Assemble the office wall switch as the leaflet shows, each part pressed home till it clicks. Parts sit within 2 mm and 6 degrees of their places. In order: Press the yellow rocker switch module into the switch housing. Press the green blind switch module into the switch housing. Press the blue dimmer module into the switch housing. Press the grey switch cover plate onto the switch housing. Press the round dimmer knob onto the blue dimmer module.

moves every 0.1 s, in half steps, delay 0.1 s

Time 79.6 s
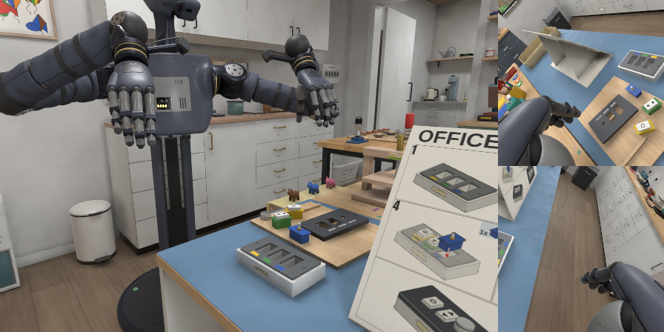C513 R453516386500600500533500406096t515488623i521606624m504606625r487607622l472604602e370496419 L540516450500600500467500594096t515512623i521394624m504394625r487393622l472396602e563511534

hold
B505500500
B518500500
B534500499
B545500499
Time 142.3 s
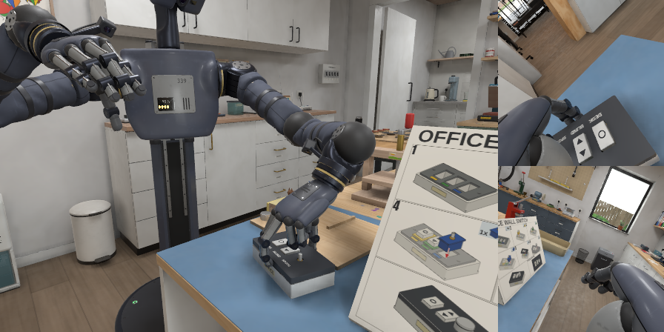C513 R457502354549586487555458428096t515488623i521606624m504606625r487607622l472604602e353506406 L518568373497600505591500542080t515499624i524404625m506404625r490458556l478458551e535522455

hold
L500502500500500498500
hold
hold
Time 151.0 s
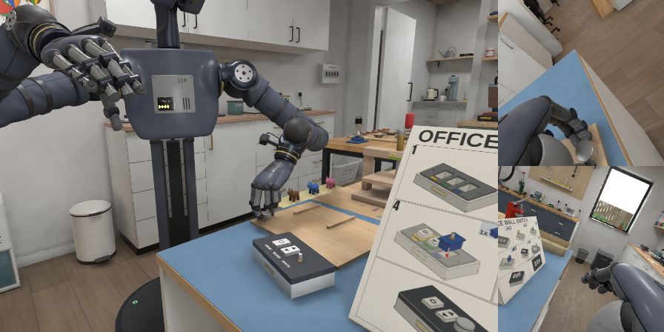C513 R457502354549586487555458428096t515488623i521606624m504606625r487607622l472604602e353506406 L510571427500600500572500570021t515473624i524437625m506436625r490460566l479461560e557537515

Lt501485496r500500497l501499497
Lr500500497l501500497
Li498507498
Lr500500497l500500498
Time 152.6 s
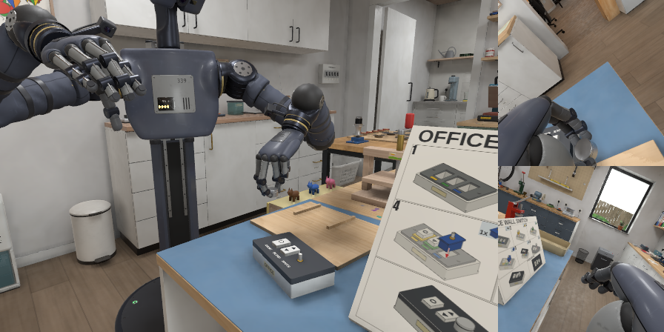C513 R457502354549586487555458428096t515488623i521606624m504606625r487607622l472604602e353506406 L513550409500600500572500570019t515471624i524437625m506437625r490458556l478459551e556532492

L519498400
L518504398
L520508398
L519514400
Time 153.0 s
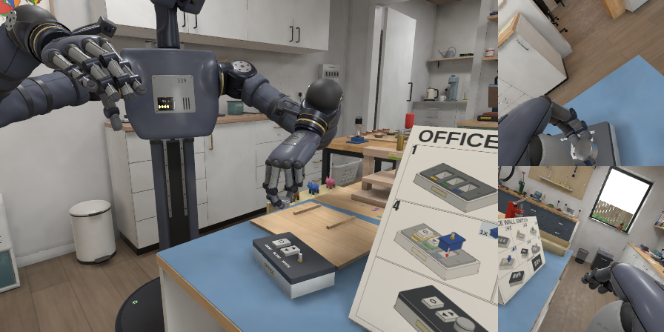C513 R457502354549586487555458428096t515488623i521606624m504606625r487607622l472604602e353506406 L517549388499600501572500569019t515471624i524437625m506437625r490457556l478459551e550528474

L517522414
L514528431
L509534456
L506536477
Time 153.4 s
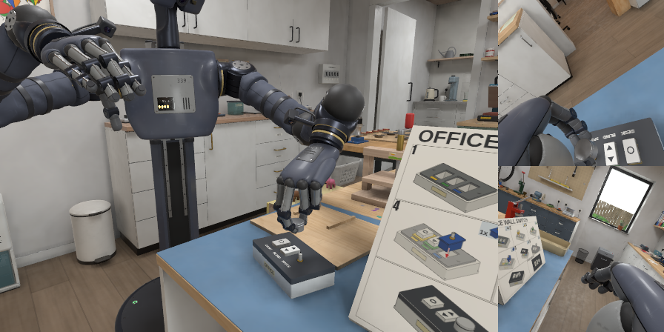C513 R457502354549586487555458428096t515488623i521606624m504606625r487607622l472604602e353506406 L520552371499600501572500569019t515471624i524437625m506437625r490457556l478459551e541522460

L505530491
L502520498
L500510500
hold
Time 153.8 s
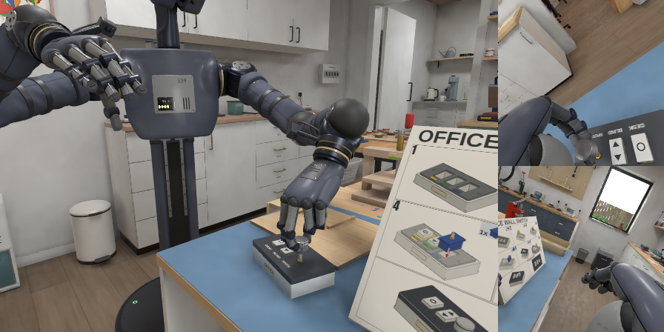C513 R457502354549586487555458428096t515488623i521606624m504606625r487607622l472604602e353506406 L521559366500600500572500570019t515471624i524437625m506437625r490457556l478459551e538522458

hold
hold
L500502500
L500504500
L500506500500502500500
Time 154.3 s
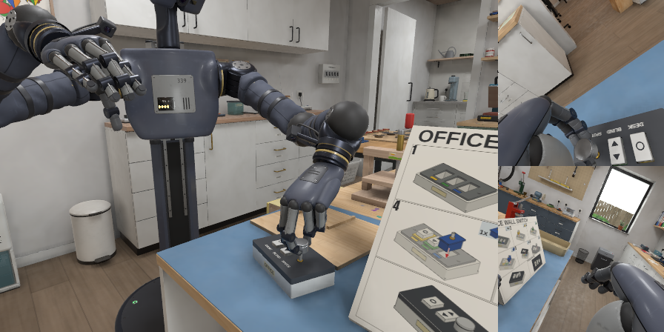C513 R457502354549586487555458428096t515488623i521606624m504606625r487607622l472604602e353506406 L521560366500600500572500570019t515471624i524437625m506437625r490457556l478459551e538523458

L500506500
L500504500
L500504502
L500506502
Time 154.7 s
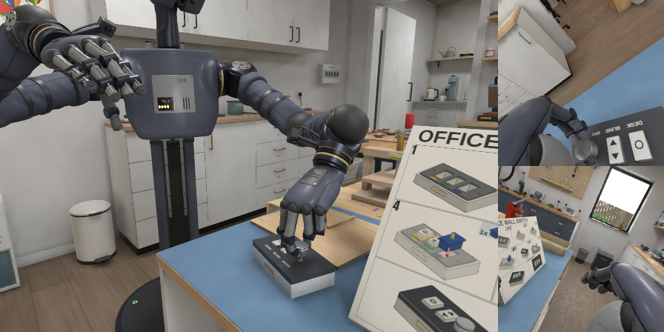C513 R457502354549586487555458428096t515488623i521606624m504606625r487607622l472604602e353506406 L521561366500600500572500569019t515471624i524437625m506437625r490457556l478459551e538523458

L500506500
L500508500
L498508500
L498508500t500487497
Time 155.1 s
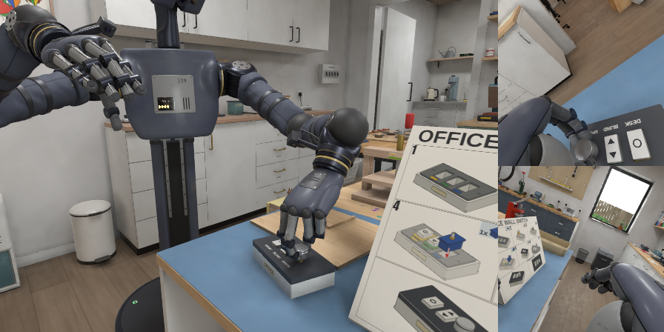C513 R457502354549586487555458428096t515488623i521606624m504606625r487607622l472604602e353506406 L521563366500600500572500569019t515471624i524437625m506437625r490457556l478459551e537524458

L500506500
L500504500
L500502500
hold
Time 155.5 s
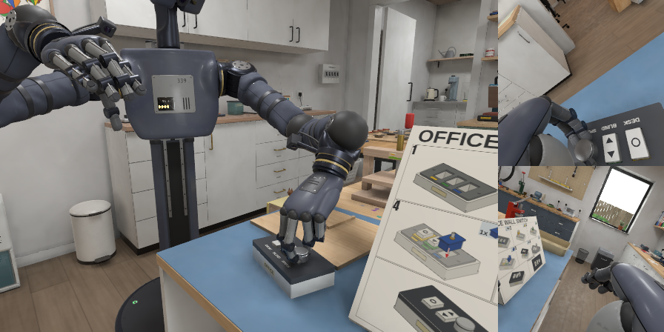C513 R457502354549586487555458428096t515488623i521606624m504606625r487607622l472604602e353506406 L521564366500600500572500569019t514471624i524438625m506437625r490457556l478459551e537524458

hold
Lt501483494i499508497m500508497
L500502500t503473490i498513496m499513495r500500501
L500504500t503470488i498514495m499514494
L500504500i498515495m499515494
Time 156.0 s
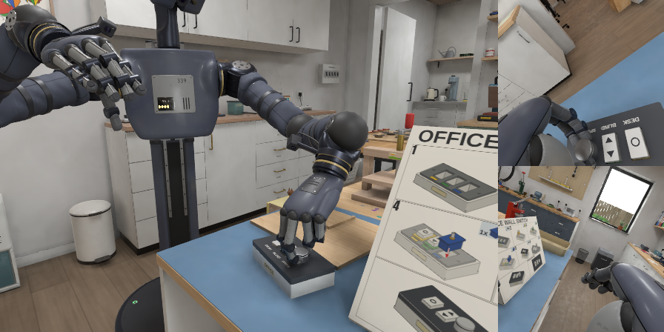C513 R457502354549586487555458428096t515488623i521606624m504606625r487607622l472604602e353506406 L521564366500600500572500569018t514470624i524438625m506437625r490457556l478459551e537524458

L500508500r500500499
L500510500
L500514500
L500516500
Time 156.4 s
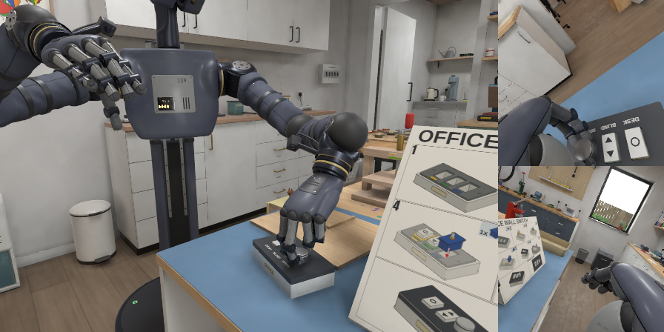C513 R457502354549586487555458428096t515488623i521606624m504606625r487607622l472604602e353506406 L521564366500600500572500569017t514470624i525439625m505438625r490457556l478459551e537524458

L500518500
L500520500
hold
L500520502
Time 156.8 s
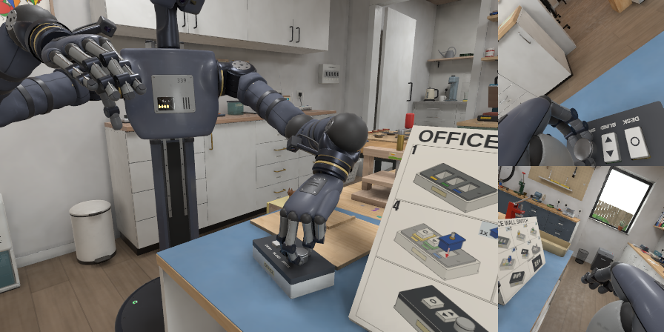C513 R457502354549586487555457428096t515488623i521606624m504606625r487607622l472604602e353506406 L521564366500600499572501569016t514470624i525439625m505438625r490457556l478459551e537524458

Lt505471488
hold
L500520500
L500522500
L500524500
L500526500
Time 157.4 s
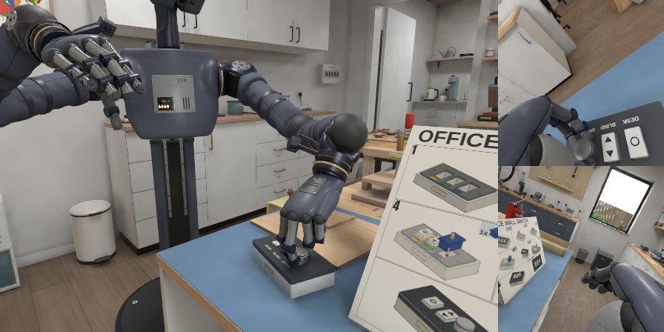C513 R457502355549586487555458428096t515488623i521606624m504606625r487607622l472604602e353506406 L521565366500600499572501569016t514470624i525439625m505438625r490457556l478459551e537524458

L500526500
hold
hold
L500512500t502484496i498507498m501507497
L500502500t500499500i500500501m500501500
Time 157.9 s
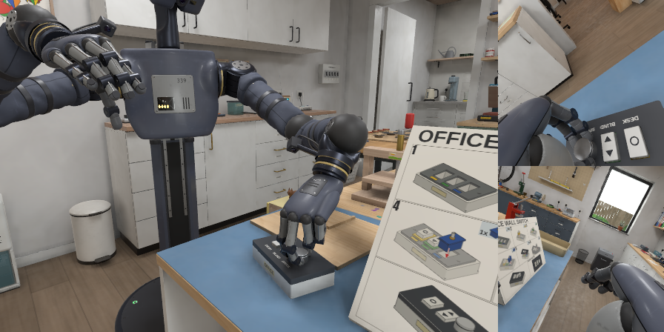C513 R457502355549586487555457428096t515488623i521606624m504606625r487607622l472604602e353506406 L521565366500600499572501569016t514470624i525439625m505439625r490457556l478459551e537525458

L500500500t500501500i500499500m500499500
L500500502t500502500i500497500m499497500
Lt500503499i500496499m500496499
Lt500507500i500491500m500492500r500501502l500501501
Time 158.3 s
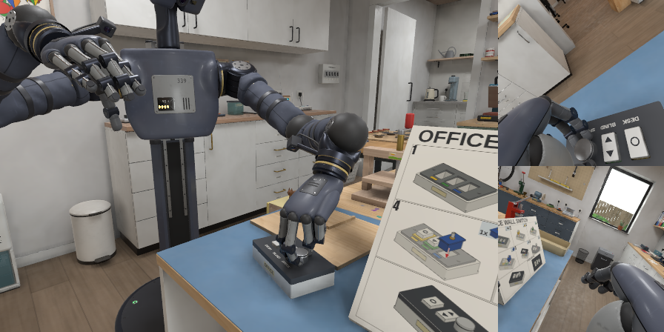C513 R457502354549586487555458428096t515488623i521606624m504606625r487607622l472604602e353506406 L521565366500600500572500569022t514473624i525436625m504436625r490457556l478459551e537524458

Lt501505500i499492500m501492500r500503503l501503503
Li499495500r500501505l501502505
L500498500m501498500r500501503
L500486500m501500500r500500502
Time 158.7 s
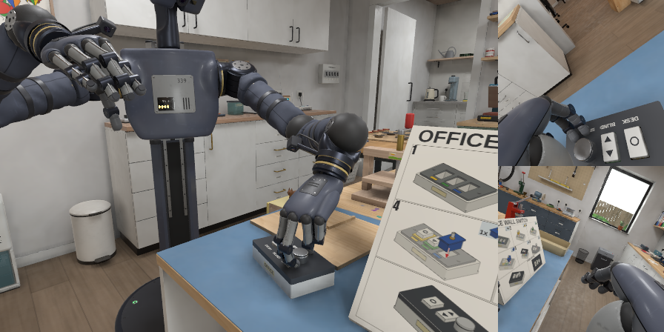C513 R457502354549586487555458428096t515488623i521606624m504606625r487607622l472604602e353506406 L521565366500600500572500569035t514478624i524428625m505428625r490459560l479461555e537524458

L500470500r500499503l500500502
L505450503r500499504
L512434510i499500500l500500502
L523424521r500500502
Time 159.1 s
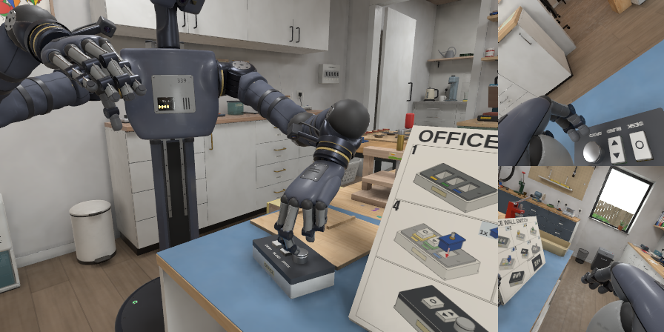C513 R457502354549586487555458428096t515488623i521606624m504606625r487607622l472604602e353506406 L522557366500600500572500569035t515478624i524428625m506428625r490458564l478461557e538523458

L533426531r500501501l501500502
L540436534
L540450534r500501501
L533464527r500501501
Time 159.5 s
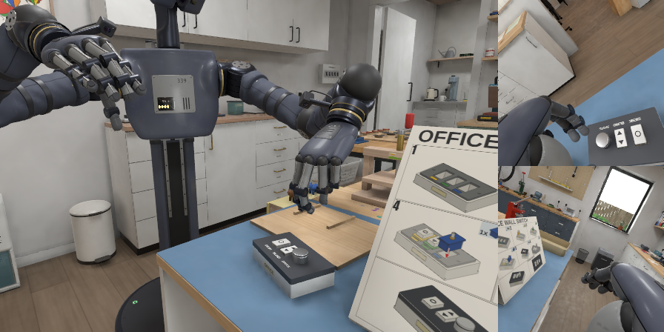C513 R457502354549586487555458428096t515488623i521606624m504606625r487607622l472604602e353506406 L529542373500600500572500569035t515478624i523428625m506428625r490459565l479461559e545519461

L526474522
L517482516
L512490510
hold
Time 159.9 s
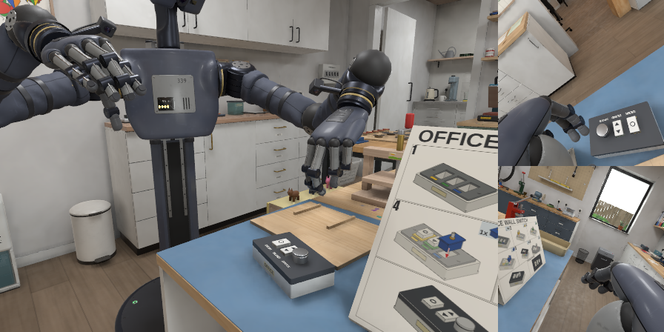C513 R457502354549586487555458428096t515488623i521606624m504606625r487607622l472604602e353506406 L534537377500600500572500569035t515478624i523428625m506428625r490460566l479461559e549517464

hold
hold
L500498500
hold
hold
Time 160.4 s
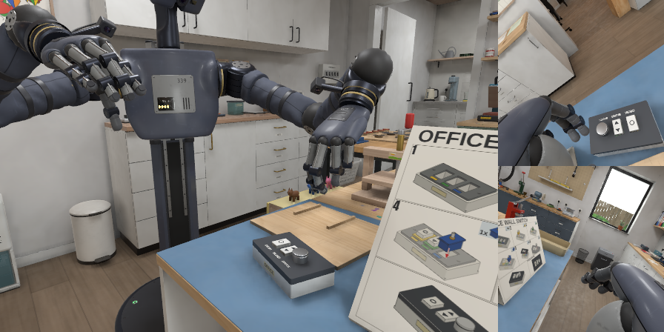C513 R457502354549586487555458428096t515488623i521606624m504606625r487607622l472604602e353506406 L535537377500600500572500569035t515478624i523428625m506428625r490460566l479461559e549517465

hold
hold
hold
hold
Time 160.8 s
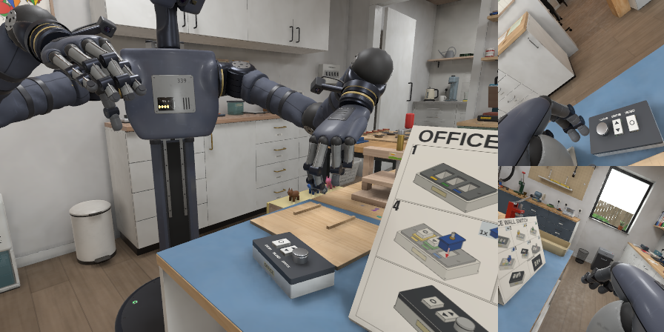C513 R457502354549586487555458428096t515488623i521606624m504606625r487607622l472604602e353506406 L535537377500600500572500569035t515478624i523428625m506428625r490460566l479461559e549516465

hold
hold
hold
